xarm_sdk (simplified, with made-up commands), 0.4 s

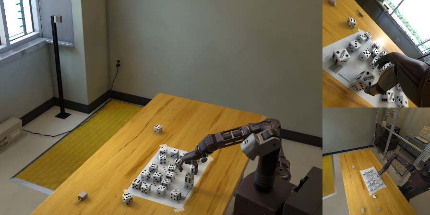R 510 -249 91, 0 -1 -100, 96 27 -1, 57, tips 13 4 104, 20 74 105, 5 74 105, -8 34 55, -18 32 50. Base. Camera -345 1080 1261, 54 -70 -47, -78 -62 2
arm.set_servo_cartesian([509.8, -248.6, 90.6, -179.6, 0.3, 105.6])
arm.set_gripper_position(600)
arm.move_thumb(12.8, 4.4, 104.5)
arm.move_index(20.0, 73.8, 105.2)
arm.move_middle(5.5, 73.8, 104.9)
arm.move_ring(-8.3, 33.6, 54.7)
arm.move_little(-17.8, 32.5, 49.9)
base.move(0.0, 0.0, 0.0)

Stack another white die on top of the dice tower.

arm.set_servo_cartesian([588.0, -272.4, 91.6, -179.9, 0.4, 112.7])
arm.move_thumb(12.9, 4.1, 104.5)
arm.move_index(20.0, 73.3, 105.2)
arm.move_middle(5.5, 74.0, 105.8)
arm.move_ring(-8.3, 33.6, 55.5)
arm.move_little(-17.5, 32.5, 49.9)
